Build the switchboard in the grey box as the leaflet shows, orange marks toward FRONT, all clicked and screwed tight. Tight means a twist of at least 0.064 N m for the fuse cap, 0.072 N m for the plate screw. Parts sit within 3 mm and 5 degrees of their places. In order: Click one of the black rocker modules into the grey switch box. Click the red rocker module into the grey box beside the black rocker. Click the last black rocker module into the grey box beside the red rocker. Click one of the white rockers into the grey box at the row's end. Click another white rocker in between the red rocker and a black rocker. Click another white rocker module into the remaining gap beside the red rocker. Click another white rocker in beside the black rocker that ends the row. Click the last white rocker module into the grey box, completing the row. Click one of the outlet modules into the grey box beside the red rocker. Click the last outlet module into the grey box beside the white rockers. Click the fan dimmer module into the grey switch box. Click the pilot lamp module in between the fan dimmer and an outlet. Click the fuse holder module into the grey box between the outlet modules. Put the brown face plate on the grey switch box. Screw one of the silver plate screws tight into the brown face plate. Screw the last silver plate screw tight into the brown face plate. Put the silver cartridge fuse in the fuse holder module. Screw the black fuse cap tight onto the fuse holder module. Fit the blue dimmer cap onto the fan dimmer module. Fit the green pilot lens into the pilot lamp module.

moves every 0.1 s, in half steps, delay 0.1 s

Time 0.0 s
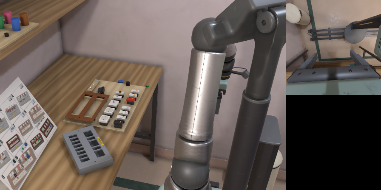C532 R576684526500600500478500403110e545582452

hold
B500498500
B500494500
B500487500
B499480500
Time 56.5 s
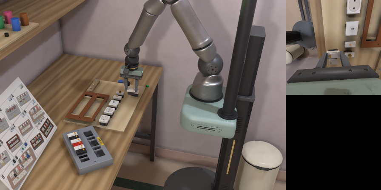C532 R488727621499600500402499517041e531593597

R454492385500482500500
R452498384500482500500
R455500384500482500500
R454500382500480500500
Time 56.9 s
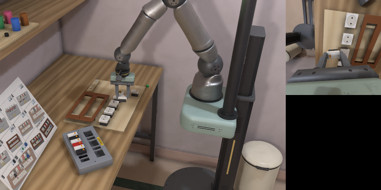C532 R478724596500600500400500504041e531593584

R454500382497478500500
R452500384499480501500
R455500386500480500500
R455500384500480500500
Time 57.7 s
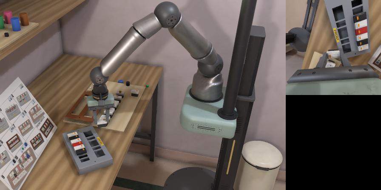C532 R457724545500600500404500473041e524606561

R455504384499484501500
R456514388499486501500
R460522401500486500500
R471532434500488500500
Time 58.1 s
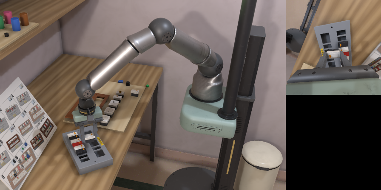C532 R448725522500600500407500462041e518620550

R486536464499490501500
R495522486
R497506497
hold
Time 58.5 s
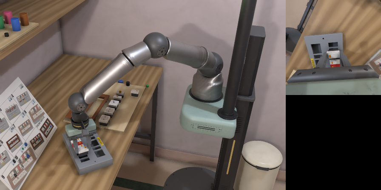C532 R443732509500600500411500455041e514630545

hold
R499506501
R499512501
R499514501
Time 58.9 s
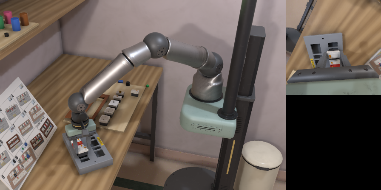C532 R443732509500600500411500455041e514630545

R500512500
R500514500
R500520500
R499524501
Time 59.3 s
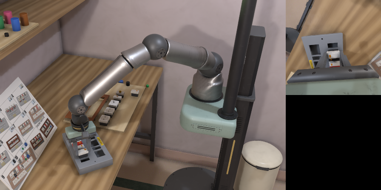C532 R443735509500600500411500455041e513631545

R500526503
R500528503
R500532503
R500528503
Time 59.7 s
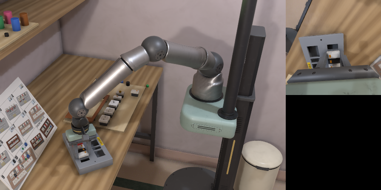C532 R443739509500600499411499455041e512633544

hold
hold
R500514503
R500506503503500500510
R500504503
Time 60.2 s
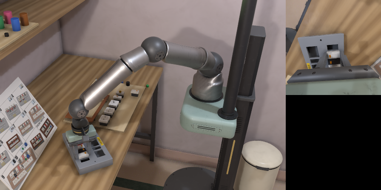C532 R443739509500600500411500455041e512634544

R499502501500500500500
R500500500
R500498500
R500482500
